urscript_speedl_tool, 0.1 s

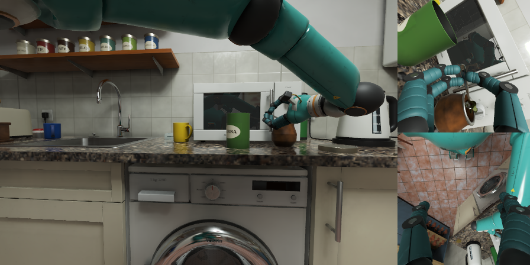R 146 -309 56, 0 100 0, -65 0 76, 126, tips 0 -75 146, 12 74 147, -12 74 147. L 249 -42 534, -42 6 90, 41 -87 25, 4, tips 0 11 129, 12 -14 130, -12 -7 130. Camera 81, 0 5 100, 100 0 0

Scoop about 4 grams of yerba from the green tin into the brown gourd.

speedl(in_tool([0.000, 0.000, 0.000, 0.00, 0.00, 0.00]), a=5) # right
rq_move(0) # right
set_thumb([0.000, 0.000, 0.000]) # right
set_index([0.000, 0.000, 0.000]) # right
set_middle([0.000, 0.000, 0.000]) # right
speedl(in_tool([0.002, 0.023, -0.011, -0.77, 0.25, 0.26]), a=5) # left
rq_move(254) # left
set_thumb([0.000, 0.000, 0.000]) # left
set_index([0.000, 0.000, 0.000]) # left
set_middle([0.000, 0.000, 0.000]) # left
